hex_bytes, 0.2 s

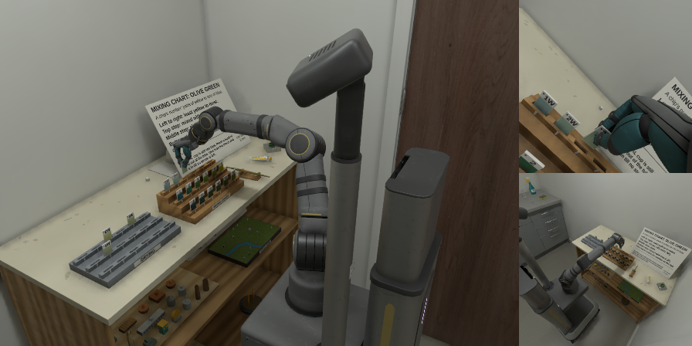R -269 608 1240, -11 99 6, -84 -12 53, 0, tips 12 34 104, 18 42 105, 4 43 105. Base. Camera 1535, -1 46 89, 100 3 0

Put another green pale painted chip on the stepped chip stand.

7FE7F5852805813835FFF800800800800800800800800800800800800
